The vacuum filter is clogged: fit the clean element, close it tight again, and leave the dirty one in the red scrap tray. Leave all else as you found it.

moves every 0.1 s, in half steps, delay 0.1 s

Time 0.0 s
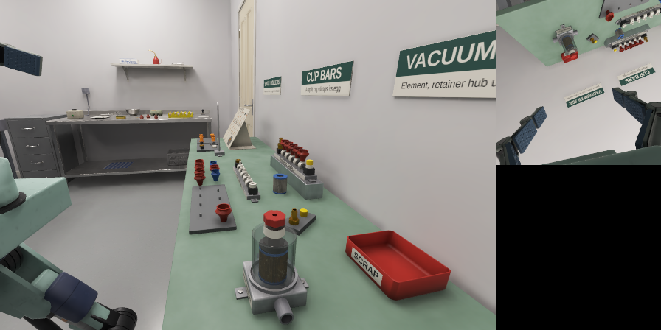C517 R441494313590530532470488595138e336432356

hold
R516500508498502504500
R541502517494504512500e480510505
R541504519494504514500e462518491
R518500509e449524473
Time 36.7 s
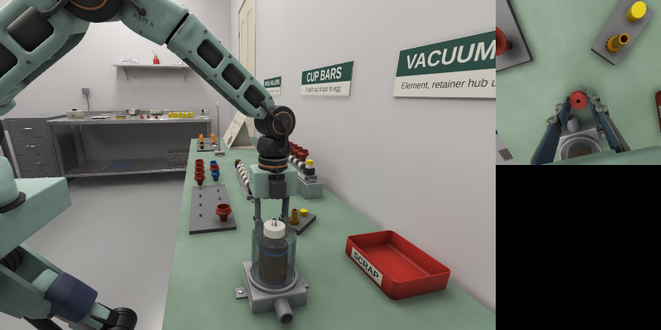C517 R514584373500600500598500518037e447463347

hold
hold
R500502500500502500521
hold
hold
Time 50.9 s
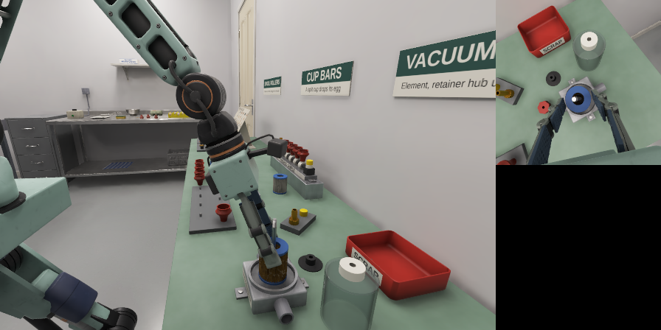C517 R510566344538592499497500400055e422438348

hold
hold
hold
R500496502
R500488502
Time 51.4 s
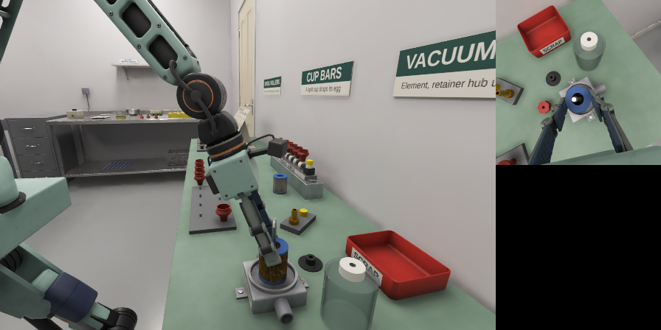C517 R510566344538592498497500400051e422438348

R500472500
R500454500
R500430500
R498414500
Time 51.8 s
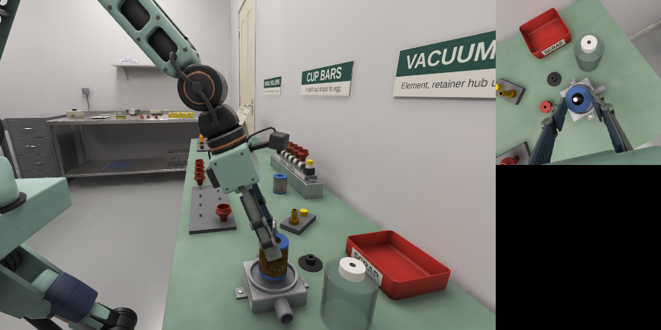C517 R510561344538592498497500400051e419436348

R500404500
R498400500
R502418500
R510442502
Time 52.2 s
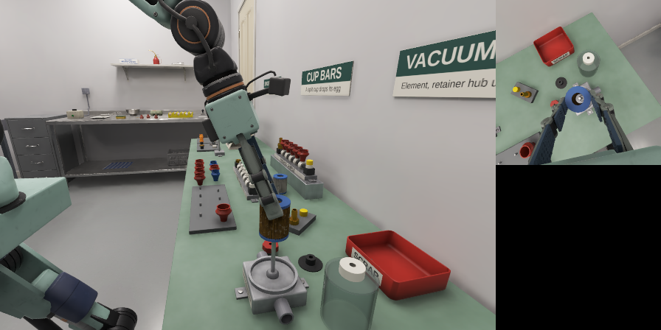C517 R510541344538592499497500400051e408431348

R530464507
R560484514500498500500
R587500519
R599512523500498500500
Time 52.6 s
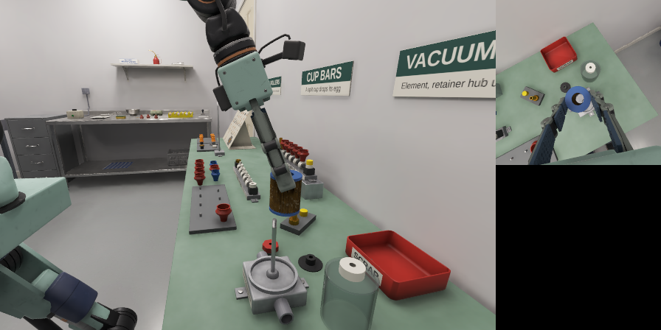C517 R517531346538593499497500400051e410432348

R601518523500496498500
R599524523500496496500
R597530523500496496500
R595534523500496498500
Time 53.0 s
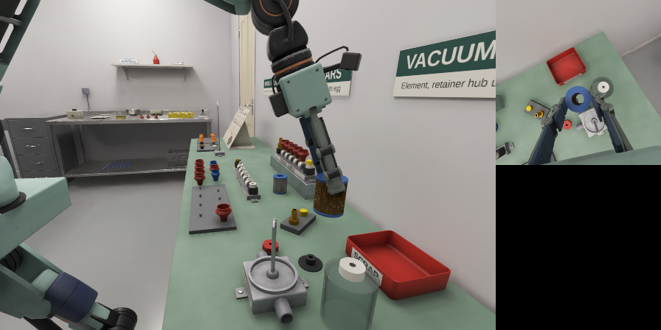C517 R539535350537593499500500400051e429443350

R597540523500496498500
R593546521500496496500
R587554519500496496500
R574562516
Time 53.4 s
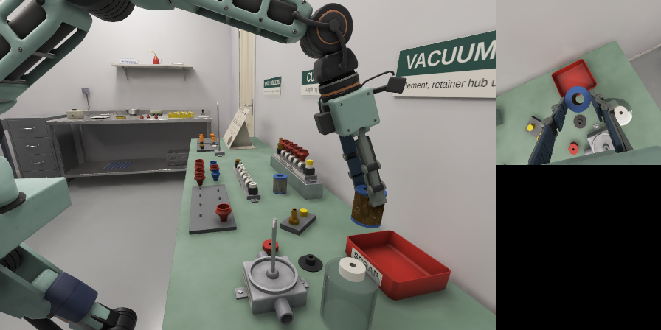C517 R559544355537593500502499400051e447462352

R554564512502498498500
R532556507
R514534502500498498500
R504514500
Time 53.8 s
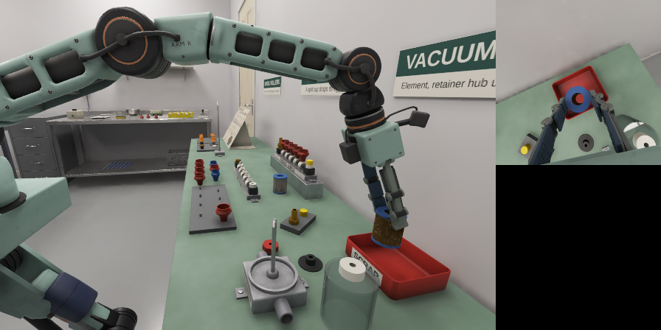C517 R571557358537593502504500400051e457483353

hold
hold
hold
R500524500
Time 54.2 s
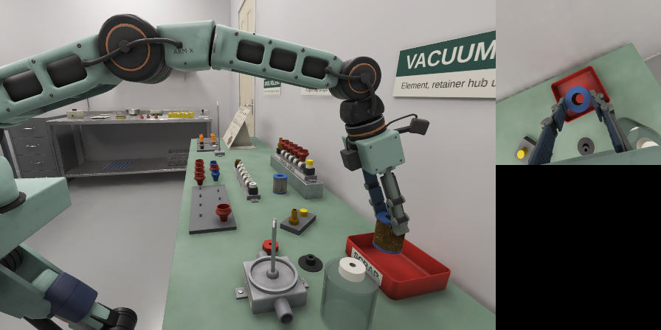C517 R571559358538593502505500400051e458484353

R500548500
R500560500
R500552500
R500538500
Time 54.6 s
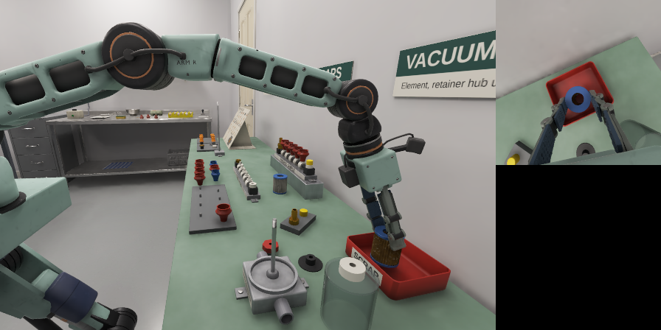C517 R571569358538593502505500400051e458487353

R500524500
hold
R500502500
hold
hold
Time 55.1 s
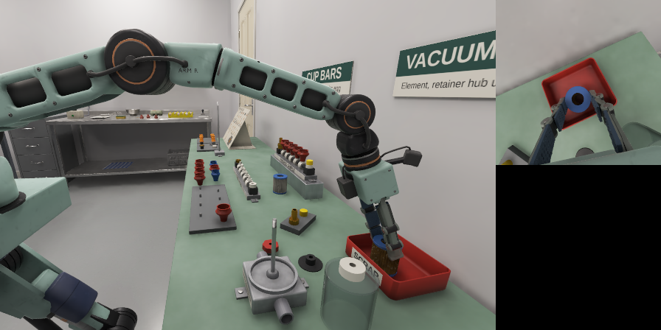C517 R571573358538592502505500400051e459489353

R500502500500500500522
hold
hold
hold
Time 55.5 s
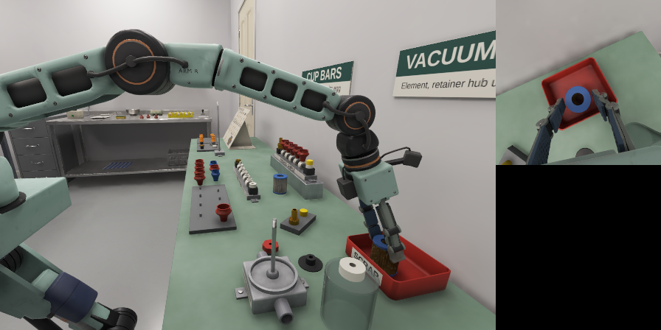C517 R571574358538592502505500400070e459489353

hold
hold
R500486500
R500464500
R494452512500498500500
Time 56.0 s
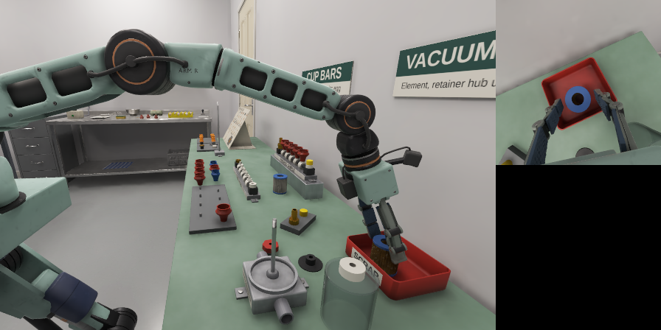C517 R571573358538593502505500400073e459488353

R485458534500496500500
R476468561500492500500
R466474585500488500500
R461480597500486502513
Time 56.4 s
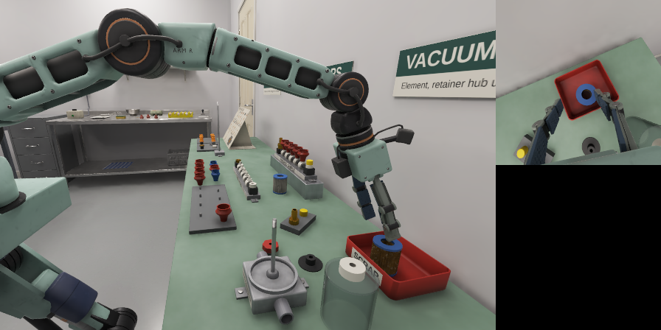C517 R569563365538592503508500400073e456480356

R459484603500486502500
R457488601500484502500
R457490603500482500500
R459490603500482500500
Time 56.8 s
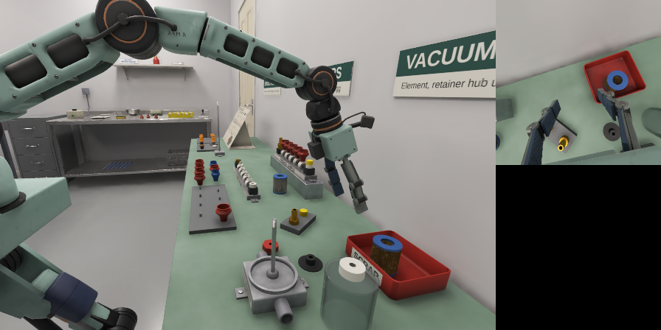C517 R560560386537593507519500402086e451472364

R459492601500482502500
R459494601500482502500
R459496603500480500500
R459498603500480500500
